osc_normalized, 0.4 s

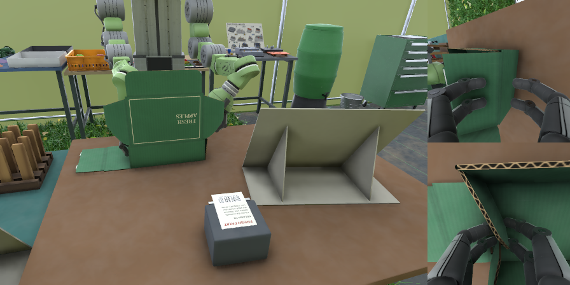R 634 -80 13, 1 0 -100, -11 99 0, 0, tips 18 0 142, 18 15 142, -18 6 142, -18 -10 143. L 592 155 91, 7 -61 -79, -9 78 -61, 40, tips 19 28 130, 18 -28 130, -18 -28 130, -18 28 131. Base. Camera 1495 38 486, -88 16 -45, 16 99 3

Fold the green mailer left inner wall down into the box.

[0.000, 0.000, 0.000, 0.000, 0.000, 0.000, 1.00, 0.000, 0.000, 0.000, 0.000, 0.000, 0.000, 0.000, 0.000, 0.000, 0.000, 0.000, 0.000, 0.017, -0.169, -0.079, 0.157, 0.021, 0.000, 0.33, 0.000, 0.000, 0.000, 0.000, -0.006, 0.006, 0.000, 0.000, 0.000, 0.000, 0.000, 0.000, 0.000, 0.000, 0.000]
